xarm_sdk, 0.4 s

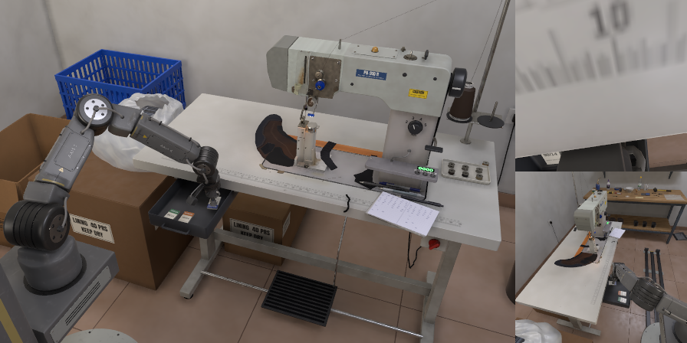R 518 -256 18, 16 0 -99, 0 -100 0, 0. Base. Camera -547 -822 1007, 76 29 -58, 35 -94 -1
arm.set_servo_cartesian([517.6, -256.1, 18.0, -180.0, -9.1, -0.1])
arm.set_gripper_position(0)
base.move(0.0, 0.0, 0.0)

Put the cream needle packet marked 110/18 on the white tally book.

arm.set_servo_cartesian([490.3, -279.3, 98.6, -180.0, -9.1, -0.1])
